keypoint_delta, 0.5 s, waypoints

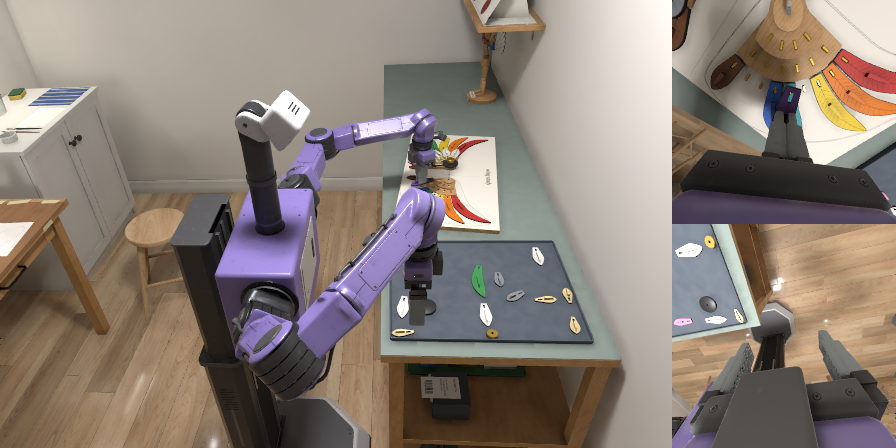R 110 741 742, 0 100 0, -9 0 -100, 94. L 233 962 1545, 0 100 0, 38 0 -92, 5. Base. Camera 1893, -4 59 81, 100 6 0

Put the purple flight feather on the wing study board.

R501501500 L479538546493500503503500497 B500500500
